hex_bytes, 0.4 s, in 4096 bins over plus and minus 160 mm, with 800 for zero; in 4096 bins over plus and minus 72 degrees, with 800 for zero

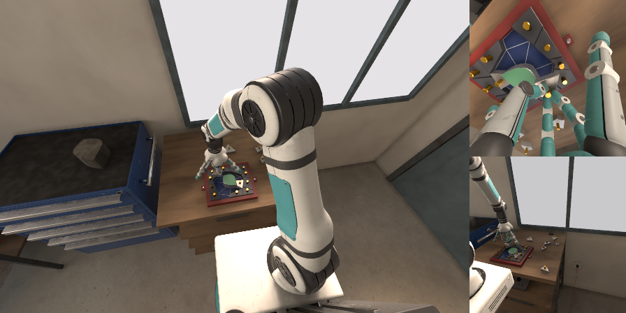R -81 705 477, 0 100 1, -19 -1 98, 6, tips 0 -11 146, 99 -32 140, 7 9 147, -6 8 146, -99 -33 140. Base. Camera 804, 0 79 62, 100 0 0

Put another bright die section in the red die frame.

7F97DA900806806816FFF800800800800800800800800800800800800800800800800800800
